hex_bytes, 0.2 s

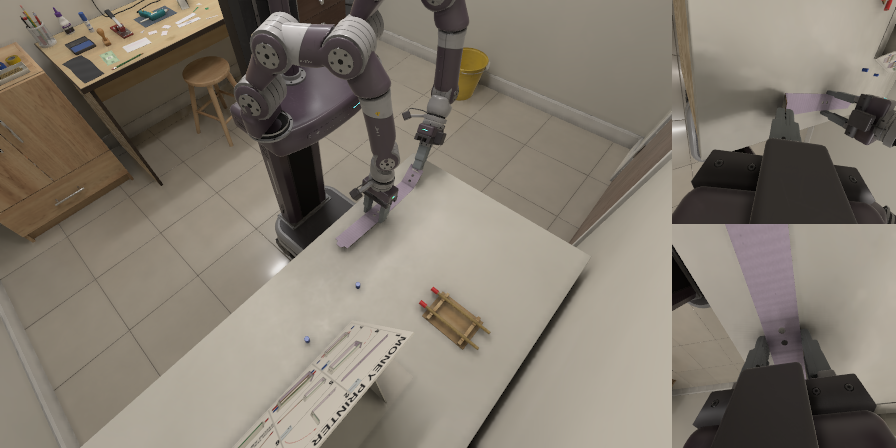R 70 847 595, -9 99 -9, 72 0 -70, 47. L 213 806 743, -31 76 -57, -54 -64 -56, 0. Base. Camera 863, -5 83 55, 100 6 0

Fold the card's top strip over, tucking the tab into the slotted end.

81B8017D97EE66C80984D800800800800800800FFF800800800
